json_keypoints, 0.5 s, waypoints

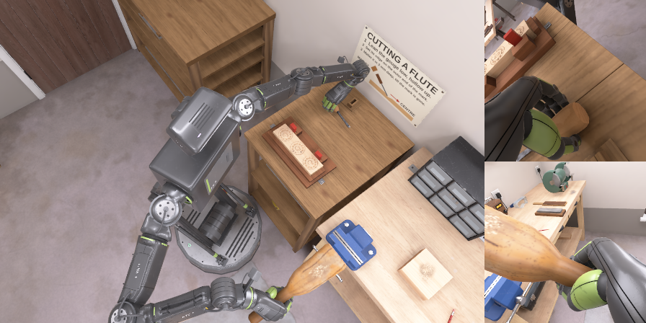R 484 -228 1173, 25 66 -70, 93 -36 -1, 0, tips 15 44 121, 21 50 125, 5 42 120, -11 44 118, -27 50 108. L 281 659 872, 4 7 -100, 48 87 8, 38, tips 15 -19 124, 21 -72 125, 4 -72 125, -12 -73 122, -27 -74 109. Base. Camera 431 -354 2278, -23 35 -91, 86 51 -2
{"right": {"points": [453.8, -307.7, 1257.1, 474.5, -224.4, 1172.7, 493.2, -231.6, 1172.5], "thumb": [15.3, 44.4, 120.6], "index": [21.1, 50.0, 124.7], "middle": [4.9, 41.5, 120.4], "ring": [-10.8, 43.8, 118.2], "little": [-26.8, 49.8, 107.9]}, "left": {"points": [276.7, 650.6, 991.4, 295.1, 684.2, 874.1, 267.3, 633.9, 869.5], "thumb": [15.4, -19.4, 124.4], "index": [20.9, -72.4, 125.3], "middle": [4.2, -71.8, 125.2], "ring": [-12.4, -72.6, 121.7], "little": [-27.4, -73.6, 109.2]}, "base": [0.0, 0.0, 0.000]}

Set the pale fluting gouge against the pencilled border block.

{"right": {"points": [453.3, -308.8, 1257.9, 474.6, -224.5, 1174.6, 493.2, -231.7, 1174.5], "thumb": [20.4, 76.0, 102.1], "index": [17.2, 14.6, 101.2], "middle": [5.0, 36.4, 116.9], "ring": [-11.3, 43.5, 118.5], "little": [-26.7, 50.4, 108.4]}, "left": {"points": [276.5, 650.5, 996.3, 290.3, 675.6, 878.2, 271.9, 642.2, 875.1], "thumb": [19.2, -58.6, 109.9], "index": [20.0, -51.2, 119.3], "middle": [4.3, -61.3, 121.7], "ring": [-12.4, -63.3, 120.8], "little": [-27.4, -68.5, 109.2]}, "base": [0.0, -0.1, 0.000]}
